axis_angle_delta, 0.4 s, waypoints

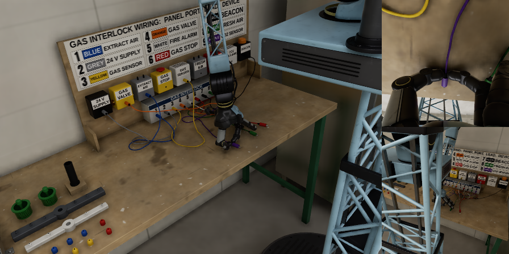R 436 31 5, -8 -7 -99, 9 -99 7, 7, tips 0 -15 158, 30 122 159, 0 14 160, -30 125 157. Base. Camera -261 834 757, 65 -55 -53, -69 -72 -9

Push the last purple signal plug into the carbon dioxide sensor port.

position: 0.0 0.0 0.0; gripper: 0.0; thumb: 0.0 0.2 -0.1; index: 0.0 0.2 -0.2; middle: 0.0 -0.4 0.0; ring: 0.0 0.0 0.0
base: 0.0 0.0 0.0
